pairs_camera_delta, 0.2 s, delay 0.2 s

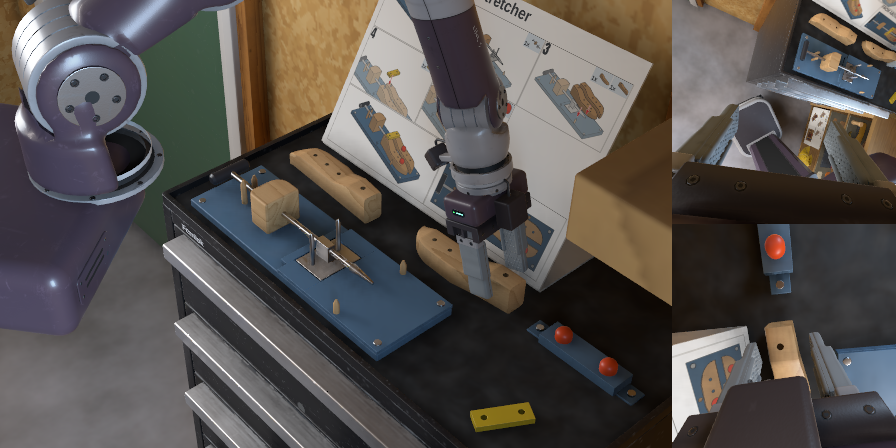R 194 58 1306, 20 86 47, -72 46 -52, 55. L -380 -276 1280, 44 67 59, 67 19 -72, 94. Base. Camera 917, -1 -77 -63

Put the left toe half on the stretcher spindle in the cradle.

R: position x=+1 y=+2 z=+1 rotation rx=-0.1 ry=+0.0 rz=+0.0 grip=-11 | L: position x=+0 y=+0 z=+0 rotation rx=+0.0 ry=+0.0 rz=+0.0 | base forward=+0 left=+0 turn_left=+0.0
